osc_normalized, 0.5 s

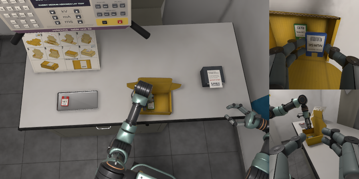R 581 -171 1034, 0 100 0, 100 0 -1, 33, tips 0 -26 146, 12 24 147, -12 24 147. L 515 267 904, 7 0 -100, -38 93 -3, 39, tips 0 31 145, 12 -26 147, -12 -26 146. Base. Camera 115 171 2234, 31 12 -94, 37 -93 1

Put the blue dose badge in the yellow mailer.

[0.001, -0.004, -0.001, 0.000, 0.000, 0.000, 0.48, 0.000, 0.000, 0.000, 0.000, 0.000, 0.000, 0.000, 0.000, 0.000, 0.105, -0.272, -0.010, 0.000, 0.000, 0.000, 0.61, 0.000, 0.000, 0.000, 0.000, 0.000, 0.000, 0.000, 0.000, 0.000, 0.000, 0.000, 0.000]
